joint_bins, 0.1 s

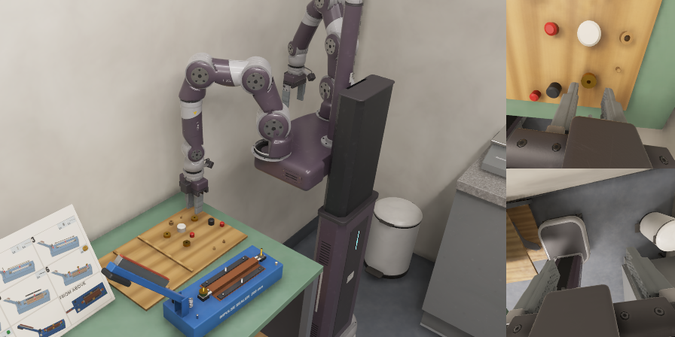R joints 20 3 20 129 0 28 -20, 304 -280 252, 0 0 -100, 0 -100 0, 94. L joints 38 23 53 106 27 -1 21, 257 345 63, -1 0 -100, 100 -7 -1, 34. Torso joints 783. Base. Camera -810 1409 1127, 52 -68 -51, -77 -63 5

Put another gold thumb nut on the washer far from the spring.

128 128 128 128 128 128 128 255 128 128 128 128 128 128 128 91 128 128 128 128
